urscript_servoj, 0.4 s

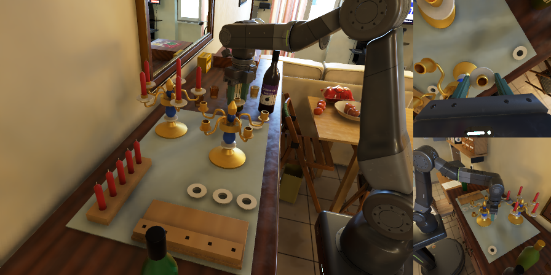R joints 31 33 66 1 81 6, 494 -327 180, 1 2 -100, -59 -80 -2, 57. Torso joints 513. Base. Camera 408 521 563, 18 -82 -54, -97 -25 4
servoj([0.5336, 0.5735, 1.1553, 0.0232, 1.4149, 0.1000])
rq_move(124)
set_torso([0.513])
set_base([0.000, 0.000, 0.0000])

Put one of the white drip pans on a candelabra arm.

servoj([0.5328, 0.5748, 1.1577, 0.0236, 1.4122, 0.1007])
rq_move(96)
